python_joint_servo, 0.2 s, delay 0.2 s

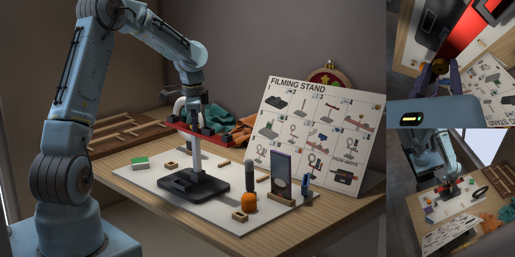R joints -30 31 -22 100 -3 60 29, 552 132 204, 1 0 -100, 66 75 0, 37. Torso joints 526. Base. Camera -407 -1090 738, 58 74 -33, 77 -63 -7
arm.servo_j([-0.532, 0.542, -0.378, 1.739, -0.045, 1.056, 0.498])
arm.gripper.move(0.037)
torso.move(0.526)
base.move(0.000, 0.000, 0.000)

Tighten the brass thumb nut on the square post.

arm.servo_j([-0.369, 0.490, -0.120, 1.790, -0.192, 1.004, -0.253])
